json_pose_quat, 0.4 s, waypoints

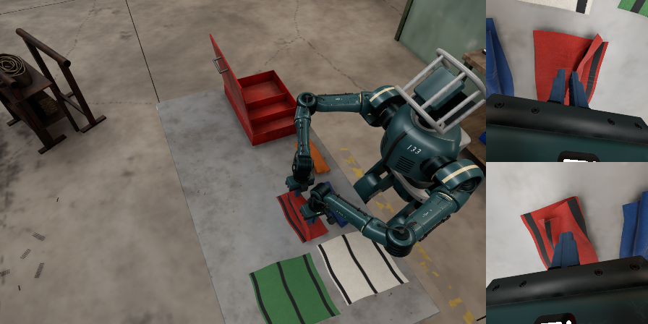R 477 -95 48, 4 -1 -100, -100 1 -4, 0. L 481 50 48, 4 0 -100, 100 -2 4, 9. Base. Camera 951 616 1319, -19 -59 -78, -94 34 -3
{"right": {"position": [0.477, -0.095, 0.048], "rotation": [0.012, -0.705, 0.709, -0.017], "gripper": 0.000}, "left": {"position": [0.481, 0.050, 0.048], "rotation": [0.014, 0.713, 0.701, 0.012], "gripper": 0.009}, "base": [0.000, 0.000, 0.000]}

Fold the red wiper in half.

{"right": {"position": [0.473, -0.094, 0.032], "rotation": [0.016, -0.705, 0.709, -0.021]}, "left": {"position": [0.476, 0.048, 0.033], "rotation": [0.017, 0.713, 0.701, 0.016], "gripper": 0.000}}
